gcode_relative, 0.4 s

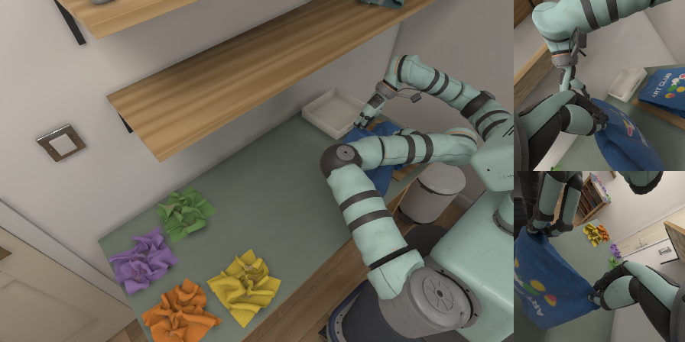R 492 -173 1036, 17 -1 -99, 4 100 0, 0, tips 17 36 104, 17 49 106, 4 48 103. L 355 -172 1036, 25 -6 -97, -94 22 -26, 0, tips 11 -42 103, 18 -50 106, 4 -53 104. Base. Camera 127 509 1720, 52 -35 -78, -63 -78 -7

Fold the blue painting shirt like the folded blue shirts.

T1 G91 G1 X3.8 Y12.7 Z-0.4 A0.1 B-1.0 C0.9 S0.1
T2 G91 G1 X4.3 Y12.9 Z-0.3 A-0.4 B1.7 C5.3 S0.0
